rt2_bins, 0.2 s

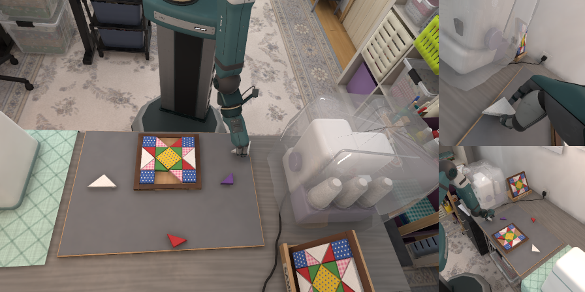R 434 341 47, -8 20 -98, 92 40 0, 15, tips 15 25 124, 15 66 125, 7 43 68. Base. Camera 937 280 782, -56 -1 -83, -23 96 14

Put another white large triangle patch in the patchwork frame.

0 129 116 141 127 129 123 255 128 129 128 128 128 128 128 128 128 128 128 128
